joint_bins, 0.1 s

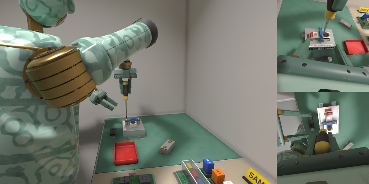R joints 123 -8 -107 71 -89 93 -18, 480 100 227, 1 4 -100, 89 -46 -1, 29. L joints 14 44 -12 140 76 -76 -160, 433 153 147, 55 -62 -56, -75 -67 0, 70. Torso joints 282. Base. Camera -23 -586 388, 64 74 -19, 75 -66 -3

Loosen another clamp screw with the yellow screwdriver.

129 128 127 129 128 128 173 1 128 128 128 128 128 128 128 163 128 128 128 128
